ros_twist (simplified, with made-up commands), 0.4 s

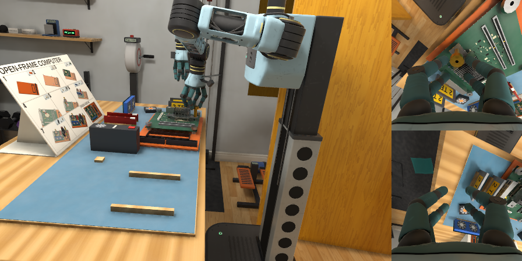R 399 -322 168, 0 1 -100, -34 94 1, 30, tips 19 -23 131, 19 23 131, -19 23 131, -19 -23 131. L 322 -74 100, 6 -6 -100, 67 74 0, 28, tips 19 22 130, 19 -22 131, -19 -21 131, -19 21 131. Base. Camera 289 1030 396, 1 -94 -35, -100 -4 6

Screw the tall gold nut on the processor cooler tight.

right_twist: {linear: {x: 0.000, y: 0.000, z: 0.000}, angular: {x: 0.00, y: 0.00, z: 0.00}}
right_gripper: {position: 0.030}
right_thumb: {thumb_x: 0.000, thumb_y: 0.000, thumb_z: 0.000}
right_index: {index_x: 0.000, index_y: 0.000, index_z: 0.000}
right_middle: {middle_x: 0.000, middle_y: 0.000, middle_z: 0.000}
right_ring: {ring_x: 0.000, ring_y: 0.000, ring_z: 0.000}
left_twist: {linear: {x: 0.002, y: 0.038, z: 0.002}, angular: {x: -0.01, y: -0.01, z: 2.22}}
left_gripper: {position: 0.028}
left_thumb: {thumb_x: 0.000, thumb_y: 0.000, thumb_z: 0.000}
left_index: {index_x: 0.000, index_y: 0.000, index_z: 0.000}
left_middle: {middle_x: 0.000, middle_y: 0.000, middle_z: 0.000}
left_ring: {ring_x: 0.000, ring_y: 0.000, ring_z: 0.000}
cmd_vel: {linear: {x: 0.000, y: 0.000}, angular: {z: 0.000}}
